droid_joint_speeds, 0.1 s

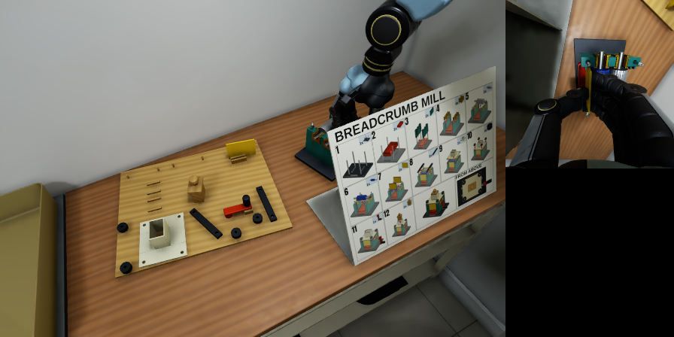R joints 47 44 38 116 -48 29 11, 653 -162 136, 13 3 -99, 96 23 13, 0, tips 0 -12 175, 30 9 178, 0 9 178, -30 10 178. Torso joints 626. Base. Camera 220 311 653, 62 -25 -74, -45 -89 -8

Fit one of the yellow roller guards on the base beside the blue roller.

[-0.07, 0.02, -0.05, -0.04, 0.00, 0.05, 0.06, 1.00, 0.000, 0.000, 0.000, 0.000, 0.000, 0.000, 0.000, 0.000, 0.000, 0.000, 0.000, 0.000, 0.000, 0.000, 0.000, 0.00]
